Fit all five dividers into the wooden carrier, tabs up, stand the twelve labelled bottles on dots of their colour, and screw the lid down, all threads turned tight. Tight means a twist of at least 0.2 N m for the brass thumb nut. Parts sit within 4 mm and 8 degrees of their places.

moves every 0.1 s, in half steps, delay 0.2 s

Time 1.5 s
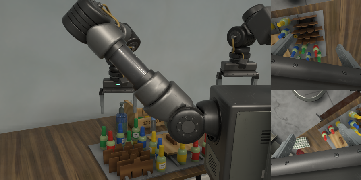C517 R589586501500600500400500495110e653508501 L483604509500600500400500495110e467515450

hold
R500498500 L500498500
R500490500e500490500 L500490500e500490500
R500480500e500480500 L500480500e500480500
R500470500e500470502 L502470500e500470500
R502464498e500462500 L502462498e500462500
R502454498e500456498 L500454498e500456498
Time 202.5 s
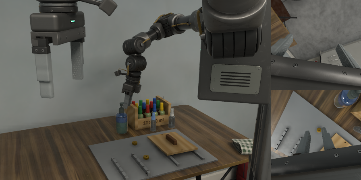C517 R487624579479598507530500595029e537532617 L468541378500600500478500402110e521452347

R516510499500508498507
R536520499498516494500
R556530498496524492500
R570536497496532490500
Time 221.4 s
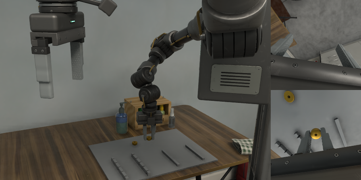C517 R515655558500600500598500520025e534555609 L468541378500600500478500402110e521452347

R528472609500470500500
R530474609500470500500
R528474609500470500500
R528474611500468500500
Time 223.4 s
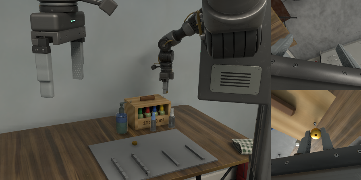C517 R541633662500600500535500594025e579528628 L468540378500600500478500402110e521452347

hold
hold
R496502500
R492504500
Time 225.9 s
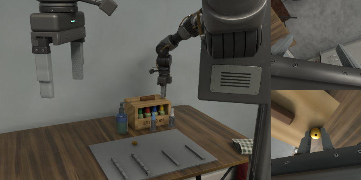C517 R538639663500600500535500594025e573532627 L468541378500600500478500402110e521452347

R502500500500594500500
R502500500500610500500
R500500500500614500500
R500500500500614500500
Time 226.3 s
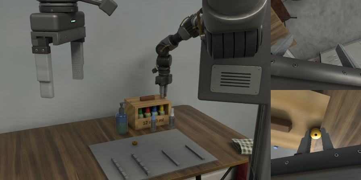C517 R538639663500600500569500572025e574533627 L468541378500600500478500402110e521452347

R500500500500614500500
R500500500500612500500
R500500500500614498500
R502500500500614498500
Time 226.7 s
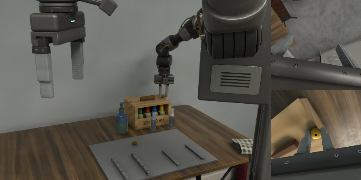C517 R538639663500600500600500499025e575534627 L468541378500600500478500402110e521452347

R502500500500614500500
R502500500500614500500e502498500
R502500500500614498500
R502500500500614498500
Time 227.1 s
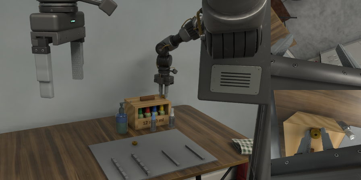C517 R538640663500600500569500427025e576536627 L468541378500600500478500402110e521452347

R502500500500614500500
R500500500500614500500
R502500500500614500500
R502500500500614500500
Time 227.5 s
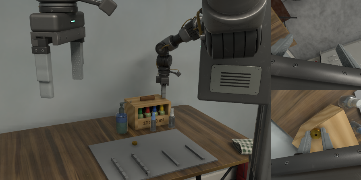C517 R538640663500600500494500400025e576536627 L468541378500600500478500402110e521452347

R502500500500612498500
R502500500500614498500
R500500500500614500500
R500500500502614500500
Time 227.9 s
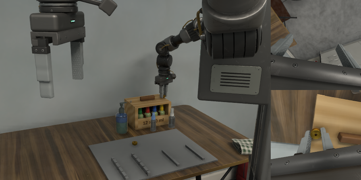C517 R538640663500600500423500436025e576538627 L468541378500600500478500402110e521452347

R500500500500606500500
R500500500500568500500e500498500
R500500500500526500500
hold
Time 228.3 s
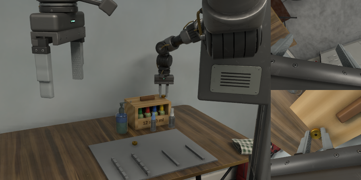C517 R538640663500600500400500510025e577540626 L468541378500600500478500402110e521452347

hold
R502500500500490500510
R502500500500472500509
R502500500500438500500
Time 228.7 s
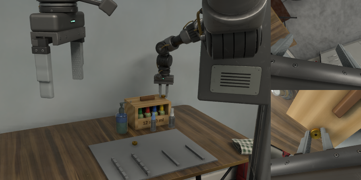C517 R538640663500600500402500521025e577539626 L468541378500600500478500402110e521452347

R500500498500410500500
R498500500500394500500
R498500500500390500500
R500500500500390500500
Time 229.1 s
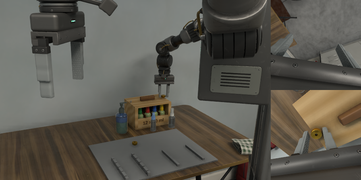C517 R539640663500600500402500482034e577539626 L468541378500600500478500402110e521452347

R500500500500392500500
R502498500500390500500
R500498500500390500500
R500500500500392500500
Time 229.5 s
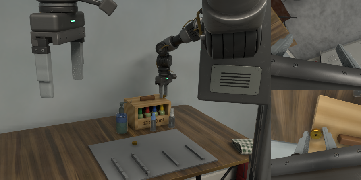C517 R538640663500600500443500418034e576538627 L468541378500600500478500402110e521452347

R500500500500390500500e494488502
R500500500500392500500
R500498500500392500500
R500500500500392500500
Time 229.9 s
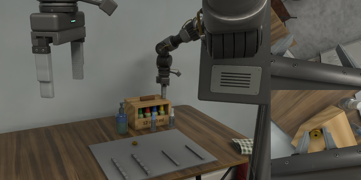C517 R538640663500600500517500402034e575536627 L468541378500600500478500402110e521452347

R502500500500390500500
R500500500500390500500
R500500500500390500500
R500500500498390500500
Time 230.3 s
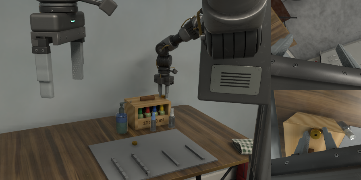C517 R539640663500600500582500442034e575535627 L468541378500600500478500402110e521452347

R500500498498390500500
R500500500500392500500
R500498500500392502500
R500498500500390500500e496488500
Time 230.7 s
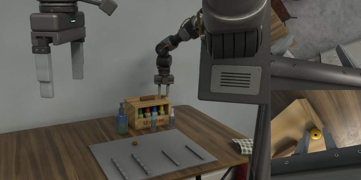C517 R538640663500600499599500517034e574534627 L468541378500600500478500402110e521452347

R500500500500390500500
R500500498500390500500
R500500500500390500500
R500500500500392500500
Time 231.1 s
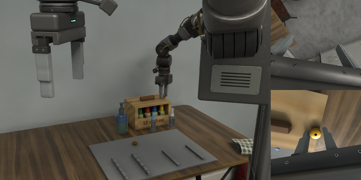C517 R538640663500600500558500581034e573532627 L468540378500600500478500402110e521452347

R500500500498392500500
R500500500498392500500
R500500500500390502500
R500500500500390502500e494488502
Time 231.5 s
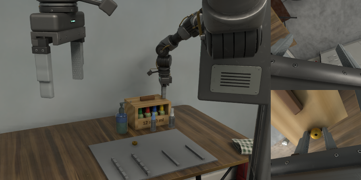C517 R538640663500600500484500599034e573532627 L468541378500600500478500402110e521452347

R502498500500398500500
R500498500500434500500
hold
hold
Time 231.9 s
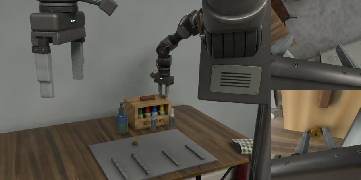C517 R538640663500600500420500560034e572529628 L468540378500600500478500402110e521452347

hold
R500500500500512500487
R500500500500528500500
R500500500500564500500
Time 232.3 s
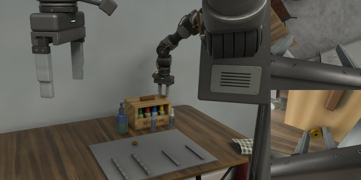C517 R539640663500600500414500551034e572529628 L468541378500600500478500402110e521452347

R500500498500596500500
R500500498500612498500
R500500498500616500500
R500500500500618500494
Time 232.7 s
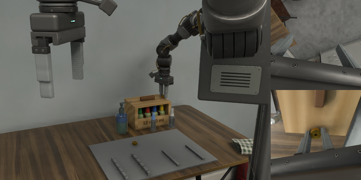C517 R538640663500600500442500581026e572530628 L468541378500600500478500402110e521452347

R500500500500618500500
R500500500500616500500
R500500500500616500500
R500500500500618500500
